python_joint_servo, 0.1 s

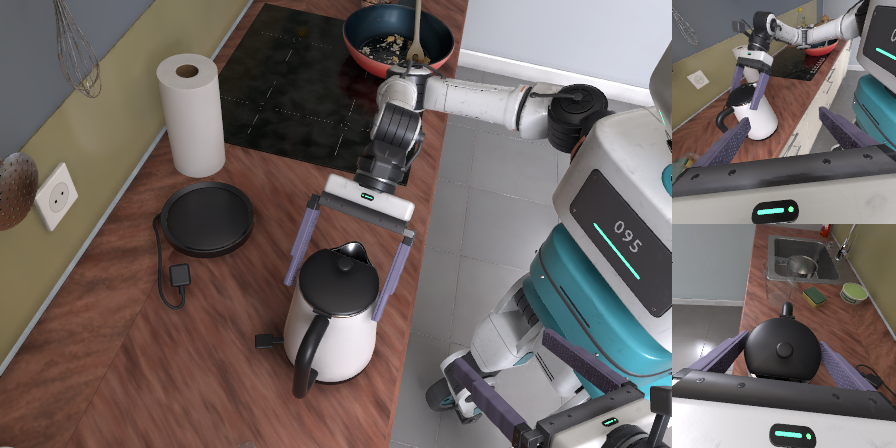R joints 64 52 -49 119 -105 68 13, 524 -109 180, 51 54 -67, 73 -68 0, 128. L joints 41 43 -10 125 -71 84 -26, 366 82 255, 5 -89 -45, -100 -2 -7, 128. Torso joints 388. Camera 731 275 879, -29 -56 -78, -93 35 9
right.servo_j([1.124, 0.901, -0.847, 2.069, -1.835, 1.194, 0.228])
right.gripper.move(0.128)
left.servo_j([0.721, 0.744, -0.175, 2.174, -1.235, 1.466, -0.461])
left.gripper.move(0.128)
torso.move(0.388)

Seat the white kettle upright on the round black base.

right.gripper.move(0.088)
